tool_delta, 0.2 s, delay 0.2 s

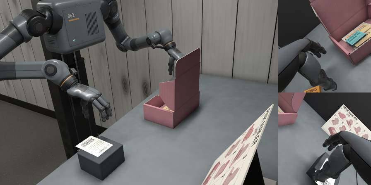R -194 469 828, 15 99 -5, 92 -16 -36, 78, tips 17 -1 124, 28 94 125, 6 94 125, -17 94 121. L 164 513 1276, 0 99 -10, -71 7 70, 84, tips 17 4 124, 28 -96 125, 6 -97 124, -17 -97 121. Base. Camera 627, -4 43 90, 100 8 0

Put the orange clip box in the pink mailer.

R500500500500500500501t500500500i500500500m500500500r500500500 L410511513496501508501t500500500i500500500r500500500 B500500500
